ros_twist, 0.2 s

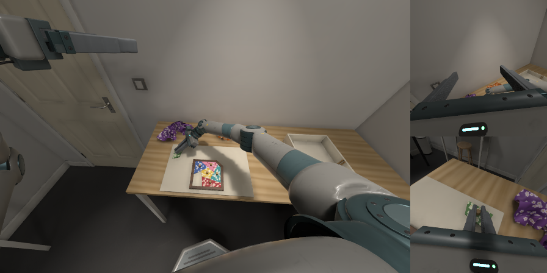R 723 -7 907, 0 75 -66, 100 0 0, 13. L 552 76 1558, 67 -70 -24, -72 -69 2, 128. Camera 134 -23 1638, 66 -20 -73, -29 -96 0

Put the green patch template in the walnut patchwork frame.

right_twist: {linear: {x: -0.020, y: -0.008, z: 0.110}, angular: {x: 0.00, y: 0.02, z: -0.30}}
right_gripper: {position: 0.008}
left_twist: {linear: {x: 0.002, y: 0.001, z: -0.001}, angular: {x: 0.00, y: 0.00, z: 0.00}}
left_gripper: {position: 0.128}
